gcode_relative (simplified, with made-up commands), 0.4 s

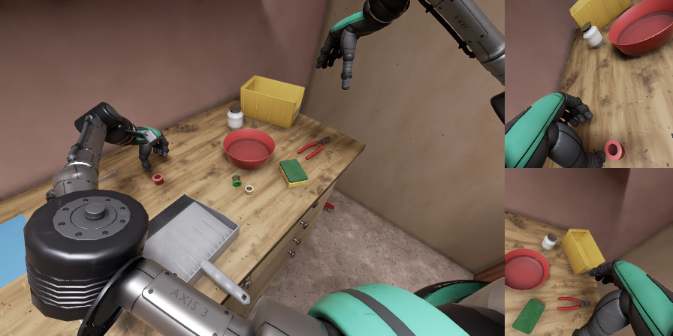R 553 11 340, 0 0 -100, 100 0 0, 96, tips 15 -12 123, 21 106 124, 4 106 125, -13 107 122, -28 104 102. L 626 459 69, 0 1 -100, -86 51 0, 54, tips 15 -12 124, 21 -81 125, 4 -81 125, -12 -82 122, -27 -84 109. Camera 91 331 539, 68 -22 -70, -24 -97 6

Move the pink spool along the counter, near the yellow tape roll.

T2 G91 G1 X-8.7 Y2.3 Z-0.1 A0.0 B0.0 C0.0 S54.0
